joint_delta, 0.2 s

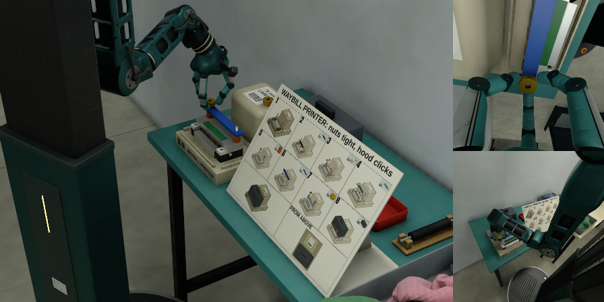R joints -7 -8 111 -30 -77 -131, 380 -18 134, 0 0 -100, -73 68 1, 30, tips 0 -24 152, 20 12 152, -20 11 152. Torso joints 828. Base. Camera -843 -955 994, 68 49 -55, 59 -81 0

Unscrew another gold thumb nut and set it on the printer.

R471550452410335735502t500499500i501500500m499501500
